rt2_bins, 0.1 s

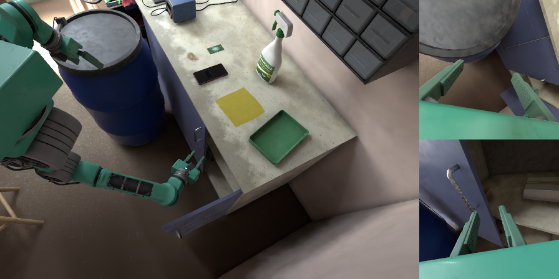R 254 -513 171, 93 -20 -32, -22 -98 -2, 41. L 358 -31 467, 34 -15 -93, -3 -99 15, 104. Base. Camera -97 -635 1106, 43 10 -90, 31 -95 4

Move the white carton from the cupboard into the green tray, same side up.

0 131 109 126 130 135 117 102 128 128 128 128 128 128 0 128 128 128
